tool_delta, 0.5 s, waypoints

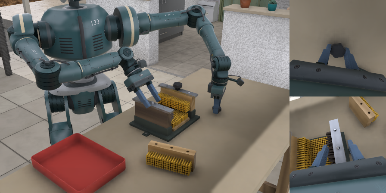R 23 545 1065, 52 73 -44, -64 0 -77, 54. L 308 654 1204, -1 100 0, -38 0 -93, 36. Base. Camera 674, -1 44 90, 100 1 0

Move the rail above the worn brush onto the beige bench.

R500500500500500500447 L499500503500500498490 B499500500
